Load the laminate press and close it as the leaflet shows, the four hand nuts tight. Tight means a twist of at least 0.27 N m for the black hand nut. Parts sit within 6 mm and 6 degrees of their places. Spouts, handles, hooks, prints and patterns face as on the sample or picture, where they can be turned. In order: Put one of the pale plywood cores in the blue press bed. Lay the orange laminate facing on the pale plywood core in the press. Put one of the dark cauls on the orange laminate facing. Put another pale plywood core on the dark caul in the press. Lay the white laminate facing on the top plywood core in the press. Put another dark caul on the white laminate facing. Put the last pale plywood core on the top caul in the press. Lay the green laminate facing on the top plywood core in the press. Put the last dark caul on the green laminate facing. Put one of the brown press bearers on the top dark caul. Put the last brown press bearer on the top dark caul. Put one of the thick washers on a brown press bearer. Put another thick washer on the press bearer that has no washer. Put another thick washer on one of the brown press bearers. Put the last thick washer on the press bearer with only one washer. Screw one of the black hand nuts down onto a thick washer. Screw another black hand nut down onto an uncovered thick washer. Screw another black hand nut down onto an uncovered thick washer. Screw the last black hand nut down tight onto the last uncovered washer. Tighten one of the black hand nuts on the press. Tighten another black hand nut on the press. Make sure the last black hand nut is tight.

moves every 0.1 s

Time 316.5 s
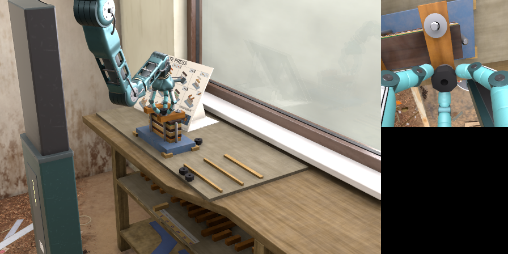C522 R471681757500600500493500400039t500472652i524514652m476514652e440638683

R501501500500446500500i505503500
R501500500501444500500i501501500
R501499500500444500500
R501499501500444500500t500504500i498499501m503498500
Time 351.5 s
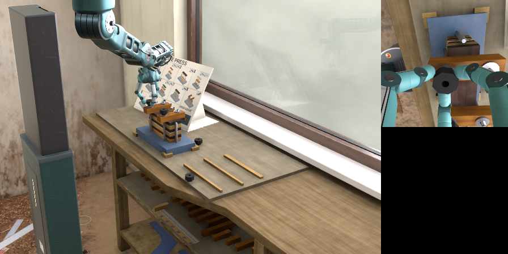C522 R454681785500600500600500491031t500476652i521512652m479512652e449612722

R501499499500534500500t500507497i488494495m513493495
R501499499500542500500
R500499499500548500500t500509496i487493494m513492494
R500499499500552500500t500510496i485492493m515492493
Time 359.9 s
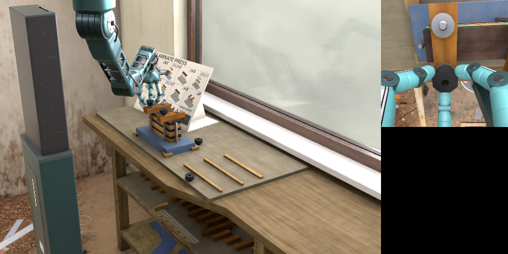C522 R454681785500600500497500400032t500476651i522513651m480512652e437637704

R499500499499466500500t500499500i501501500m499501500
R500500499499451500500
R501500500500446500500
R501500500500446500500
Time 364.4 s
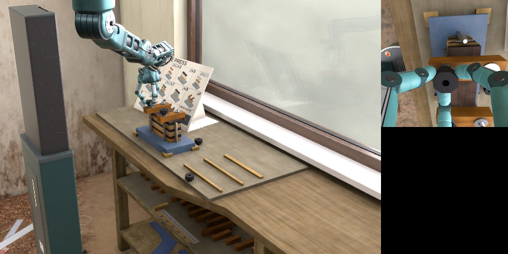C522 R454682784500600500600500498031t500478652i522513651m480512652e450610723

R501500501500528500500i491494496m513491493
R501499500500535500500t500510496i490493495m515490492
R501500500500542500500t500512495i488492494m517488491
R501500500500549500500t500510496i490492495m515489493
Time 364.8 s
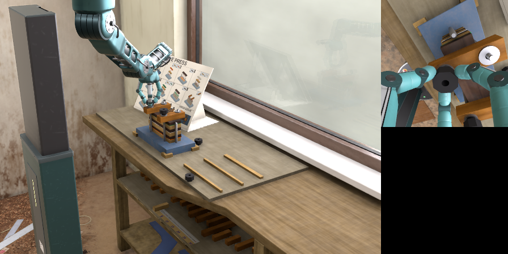C522 R454682785500600499587500451030t500478652i521512651m480512652e447624714

R500499499500553500500t500512495i488492494m517488491
R500500499500554499500t500513494i486490493m519487490
R500500499500554500500i486490493m518487490
R500499499501551500500t500511495i489492494m515489492
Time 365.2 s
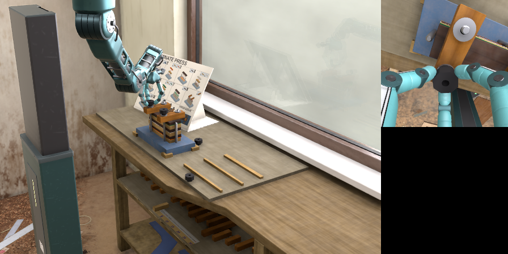C522 R454682785500600499528499404030t500478651i521512651m480511652e440635706

R500499499501535500500t500504498i496497498m506496497
R500500499500514499500t500499500i501500500m499500500
R500500499499484499500t500499500
R500500499499460500500t500498500i502501500m499501500
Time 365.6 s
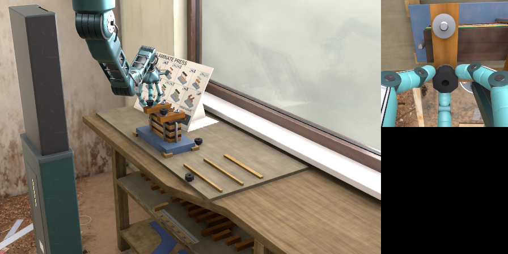C522 R454681785500600500507500400033t500476652i523513651m479512653e438636705

R500500499500448500500t500498500i502501500m498501500
R500500499500446500500
R500500500500446500500i499500500
R500500501500447501500t500501500i500500501m502499500
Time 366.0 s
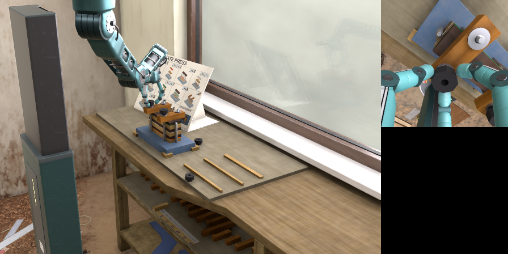C522 R454682784501600499574499433037t500474652i524514651m477513653e445629711

R500500501500453501500t500504501i495497501m505497500
R501499501501461501500i498499501
R501499501501465500500t500499500i497498500m501500499
R501499500500477500500t500502499i498499499m504498498
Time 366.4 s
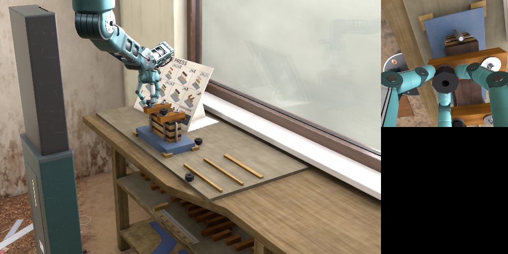C522 R454682784500600500599500488033t500476653i522513653m479512653e449614721

Rt500508496i491495496m512493495
R501500501500510499500t500514494i484491492m519489491
R500500501500526499500t500511496i486492494m516491493
R500499501501535500500t500512495i485491493m518490491
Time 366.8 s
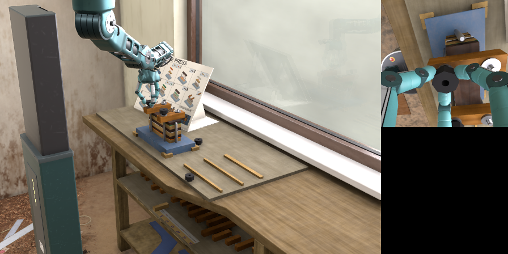C522 R454682784500600499598500480030t500478652i521512652m480512653e449617719

R501500501501543500500m517490492
R501500501500549500500t500510496i487493494m515492493
R501499500500552500500i487492494m516491493
R501500500500553500500t500512495i485491492m517490491
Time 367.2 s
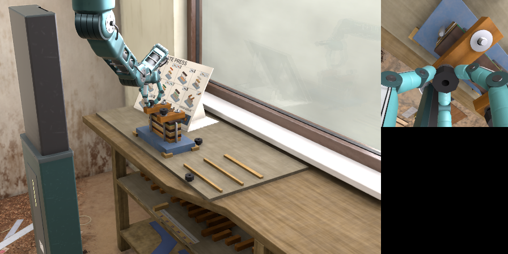C522 R454682785500600499563500423030t500478652i521512652m480512653e444631709

R500500500500553499500t500514494i483490491m519489490
R500499499500551499500t500512495i484491492m517490491
R500499499501536500500t500505498i493496497m507496497
R500500499501516500500t500499500i501500500m499500500
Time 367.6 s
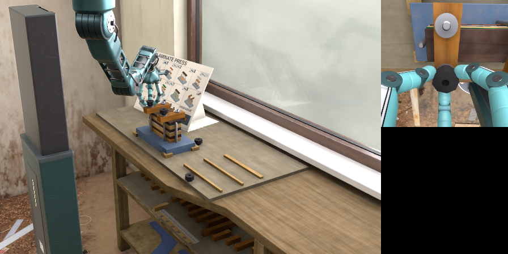C522 R454682785500600500504500400029t500478652i521512652m480511653e438637704

R500500499500487500500m499501500
R500500499499462500500t500498500i501501500m499501500
R501500500499449500500t500498500i502501500m498501500
R501500500500446500500t500497500i502501500m498501500
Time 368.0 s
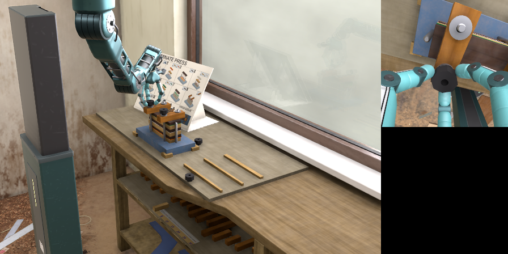C522 R454682784500600499541499409035t500475652i523513652m478513653e441634707

R500500500500445500500i502501500
R500500500500446500500i499499500m502499499
R500499501501453501500i496498500m505497499
R500499501501460501500m505497500
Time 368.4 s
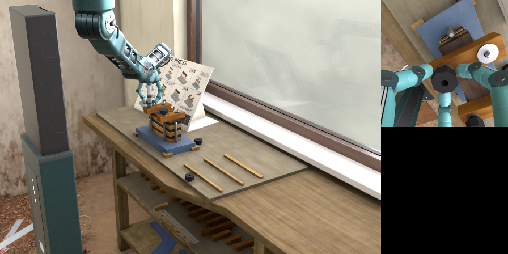C522 R454682784500600500592500462036t500473652i523513652m478513652e447622716

R500500501500465500500i496498500m501499500
R500500500500475500500t500503499i497498498m503498498
R499499500500488500500t500508497i492495496m510495495
R500500500t500513495i486492492m517490491
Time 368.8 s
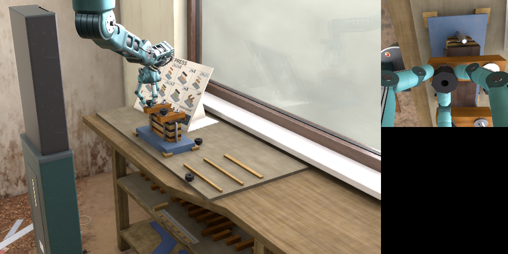C522 R454682784500600500600500497032t500475651i521512652m479512652e450610723

Ri485492493
Rt500507498i488493495m513492494
R500499501500509500500t500514494i480489489m521488488
R500499501500522500500t500520490i473485483m528484482
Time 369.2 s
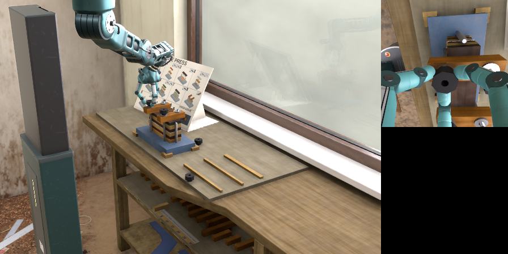C522 R454682784500600500600500493030t500477651i520512651m480512652e449611722

R500499500500530500500t500522489i471484481m530483480
R500499500500537500500t500526486i467481476m535480474
R500499500500545500500t500527485i465480474m536480473
R500499500501551500500
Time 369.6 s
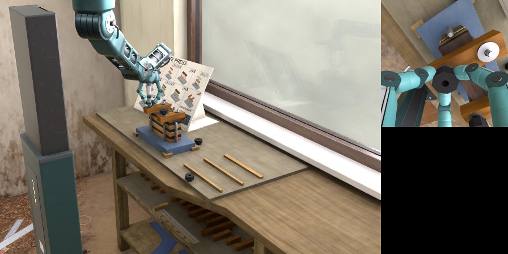C522 R454682784500600499582500443028t500478651i520511651m481511652e446626713

R500499500501554500500i464480473m536480472
R500498500500554500500m536480472
R500498500500554500500
R500498500500544500500
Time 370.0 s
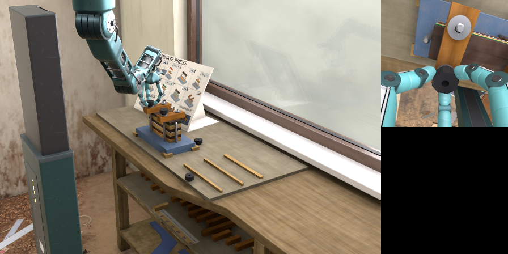C522 R454682785500600499518500402028t500478651i520511651m481511652e439636705

R500498500501523500500
Rt500525486i466481475m535481474
Rt500519490i472485482m529485481
Rt500518491i473486484m527486483
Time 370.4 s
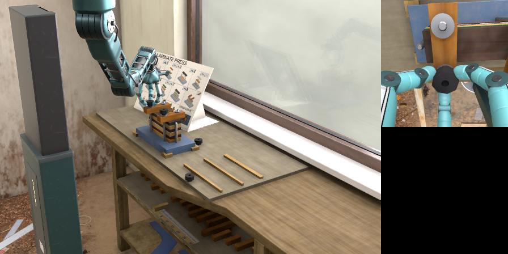C522 R454682785500600500498500400029t500478651i520512651m481511652e437637704

Ri473486484m527486483
Rt500515493i478488488m523488487
R500498500500501500500t500506498i491495496m509495496
R500499499500502500500t500499500i500500501m499500500
Rt500499500i501500500
R500499499499499500500t500499500i501501500m499501500
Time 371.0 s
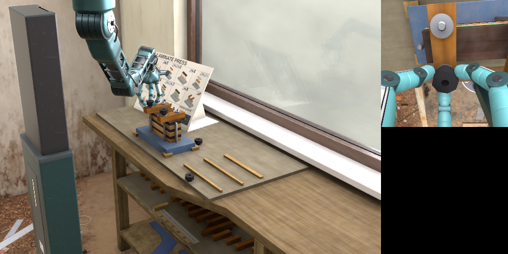C522 R454682785500600500496500400033t500476651i522512652m479512652e437637704

R500500499499497500500t500498499i501501499m499501499
R500500499500495500500t500495499i504502499m495503499
R500501499500479500500t500492500i506503500m492504500
R500501499500460500500t500494502m494504501
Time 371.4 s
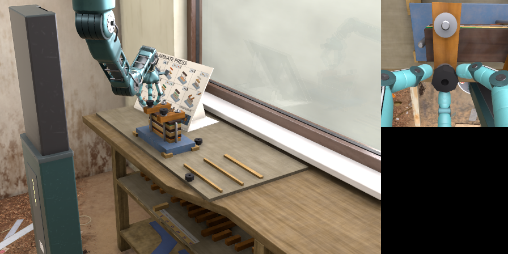C522 R454682784500600500511500401041t500471651i525514651m475515652e438636704

R501500500500450500500
R501500500500447500500t500499501
R501500501500447500500
R500500501500448501500t500502500i499500501m502499500
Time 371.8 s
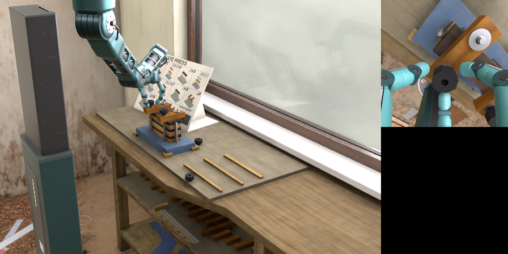C522 R454682784501600500576499435049t500467652i528516652m471517653e445629711

R500499501500454501500t500508500i494497501m507496500
R500499500500461500500t500512500i490494500m511494500
R500500500500466500500t500505499i495497499m505497499
R500500500500477500500t500501500i499499500m501499500
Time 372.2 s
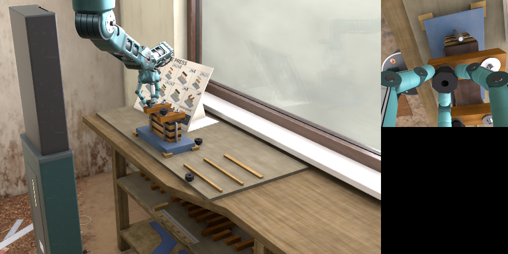C522 R454682785500600500599500489033t500476653i521512653m478513653e449613722

Rt500506498i494496498m507496497
R500500499500498500500t500518493i479488490m522487489
Rt500525488i471483482m530482481
R501500500500501500500t500523489i473484483m528484483
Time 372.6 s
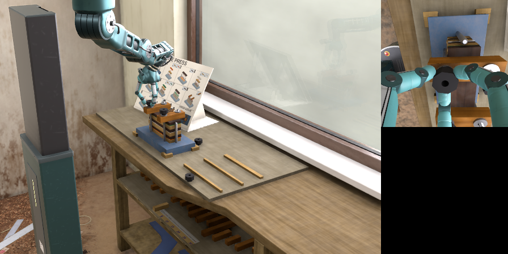C522 R454682784500600500600500498029t500477652i520511652m480512652e450609723

R501500500500511500500t500521490i475485485m526485485
R501499500500524500500t500520490i476486485m525486485
R501499499500532500500t500522489i474485483m528484483
R501499499500539500500t500524488i471483481m530483481
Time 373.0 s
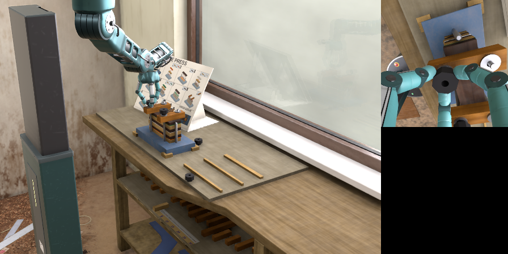C522 R454682785500600500595500469029t500478652i520511652m480512652e448620717

R501499499500547500500t500521490i474485484m527485484
R500499499500552500500t500523488i472484481m529483481
R500499499500553500500t500526486i469482479m532482479
R500499499500554499500m531482479
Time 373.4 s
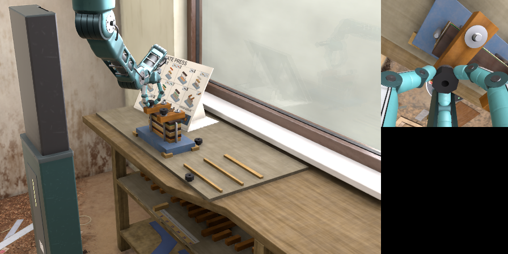C522 R454682785499600499551500414029t500478652i520511652m480511652e443632708

R500499498500554499500
R500499499501540499500i470483479
R499499499501519499500
hold
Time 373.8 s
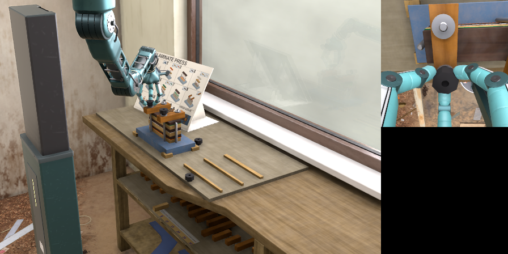C522 R454682785500600500498500400029t500478652i520511652m480511652e437637704

Rt500523488i472484482m528484482
Rt500524488i471483481m530483481
R499499499500500500500t500512495i485491493m515491493
R499499499500502500500t500499500i499500500m501500500
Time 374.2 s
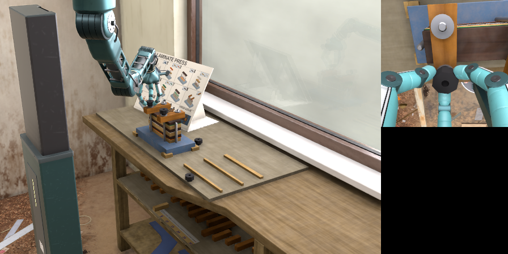C522 R454682785500600500497500400029t500477652i520511652m480512652e437637704

R500499499499501500500i501500500m499500500
R500500499499499500500t500499500i501501500m499501500
R500500499500498500500t500499499i501501499m499501499
R499500499500497500500t500498499i502501499m498501499
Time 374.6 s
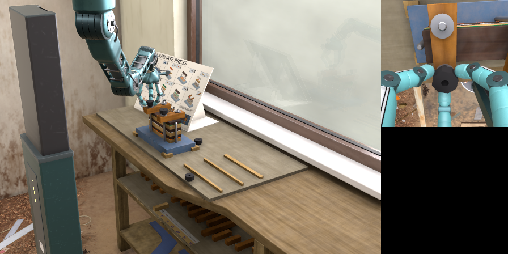C522 R454682785500600500498500400034t500474652i522513652m478513652e437637704

R500500499500484500500t500492500i507504500m493504500
R500500499500465500500t500491500i508505500
R501500500500452500500t500494501i506503501
R501500501500448500500i502501500
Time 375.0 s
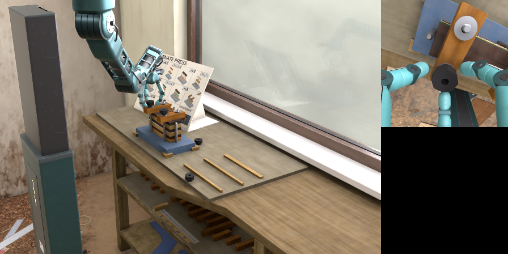C522 R454682784500600499549499413050t500466652i529517652m472516652e441634706

R501499501500447501500
R501499501500447501500t500501500m501500500
R501499501501452500500t500506500i495497500m505497500
R500500501501459500500t500512500i490494500m510494500
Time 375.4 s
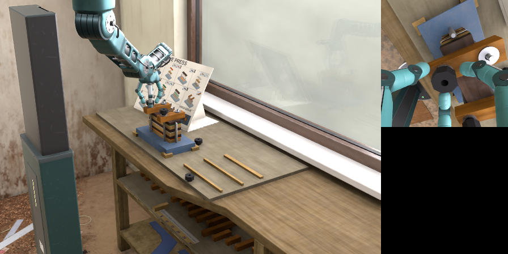C522 R454682784500600500594500467045t500469653i527516652m474515652e447622716

R500500500500464500500t500512500i490494500m510494500
R500499500500473500500t500504499i496498499m504497499
R500500500500487500500t500513494i484491492m517490492
R500500499t500524487i472484482m530483480
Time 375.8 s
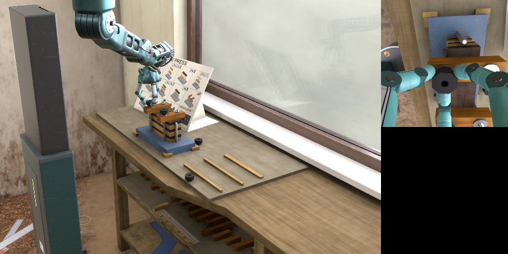C522 R454682785500600500600500498030t500477652i520511651m479512652e450610723

Rt500528484i468482477m534480475
Rt500528484i468481477m535480474
hold
R501498499500507500500t500528484i468481476m535479473
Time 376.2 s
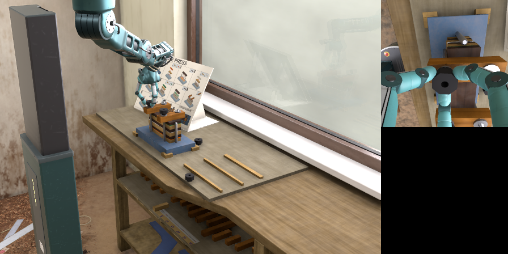C522 R454682785500600500600500497028t500478651i519511651m480512652e450610723

R501498499500520500500i467481476
R500498499500530500500
R500498499500537500500
R500498499500545500500
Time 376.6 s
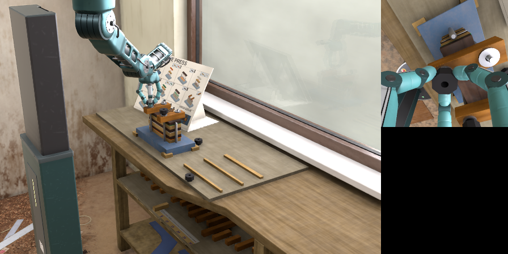C522 R454682785500600499588499453028t500478651i519511651m480512652e447622716

R500498498500551500500
R500498498501554500500
R499498498501555500500
R499498498501555500500
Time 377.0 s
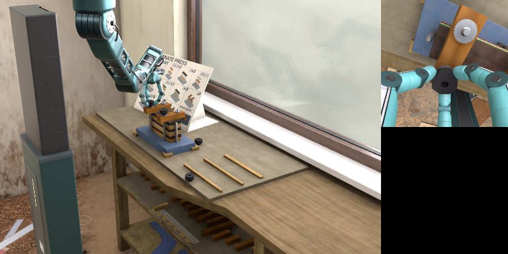C522 R454682785500600499531499405028t500478651i519511651m480512652e441634706

R499498499501547500500
R499498499501527500500
hold
hold
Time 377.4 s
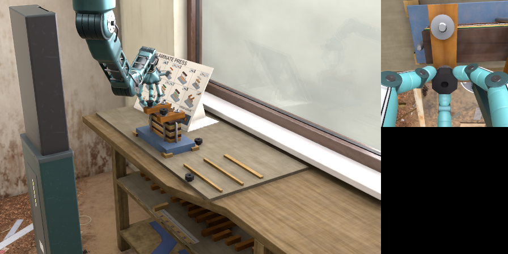C522 R454682785500600500499500400028t500478651i519511651m480512652e438637704

R499498499500502500500t500524487i472484481m531481478
R499498499500503500500t500510496i487493494m514491493
R499498499500502500500t500499500i500500501m500500501
R499498499500500500500t500499500i501500500m499500500
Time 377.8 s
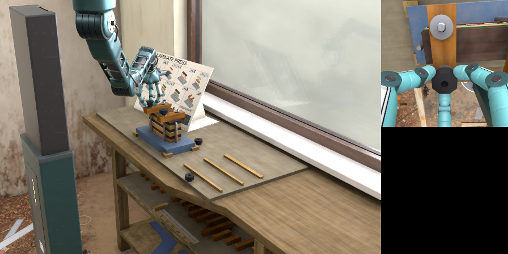C522 R454682785500600500497500400031t500476652i520512652m478512653e437637704

R499499499500498500500t500499500i501501500m499501500
R499500500500494500500t500499499i501501499m499501499
R499500500500477500500t500496499i503502499m496502499
R500500499500459500500t500492500i507504500m494503500
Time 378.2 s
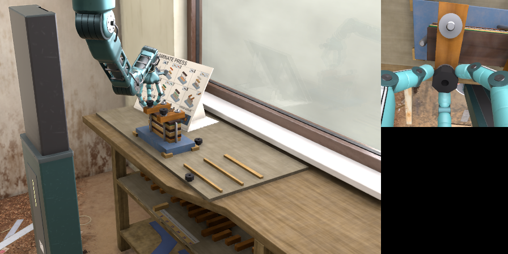C522 R454682784500600500521500402037t500473651i523513651m476514652e439636705

R501500500500450500500t500491501i508504501
R501500500500448500500t500495501i505503501
R501499501500447500500
R501499501500448501500t500502500i498499500m502499500
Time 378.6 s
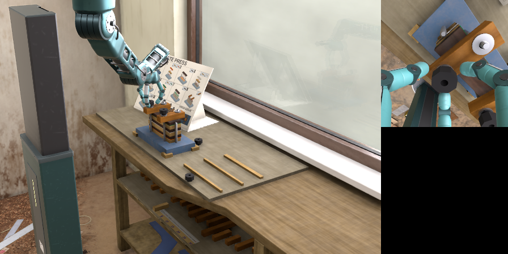C522 R454682784501600499583499444049t500467652i529517652m472516652e445628711

R500499501501455501500t500508500i493496500m507496500
R500500500501463500500t500511500i490494500m510494500
R500500500500468500500t500511500i490494500
R500499500500478500500t500506498i492496497m508495497
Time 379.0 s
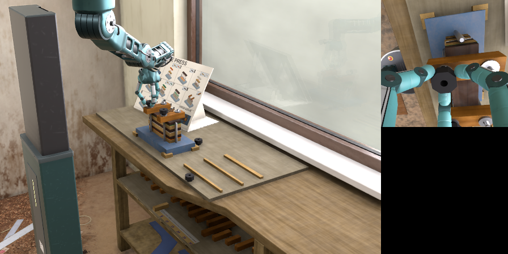C522 R454682785500600500600500494032t500476653i521512653m479512653e449613721

Rt500515492i480489488m521488487
R500500499500498500500t500525485i469482477m534480475
Rt500526485i468482477m534480474
R500499499500501500500t500528484i466481475m536479472
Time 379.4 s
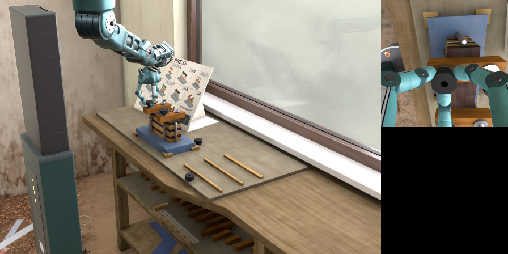C522 R454682785500600500600500498028t500478651i519511651m480512652e450610723

R501498500500511500500
R501498499500524500500m537479471
R500498499500533500500
R500498499500535500500
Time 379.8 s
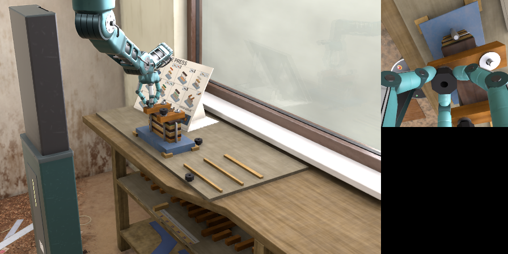C522 R454682785500600500593500463028t500478651i519511651m480512652e448620717

R500498499500526500500
R500498499501512500500
hold
hold
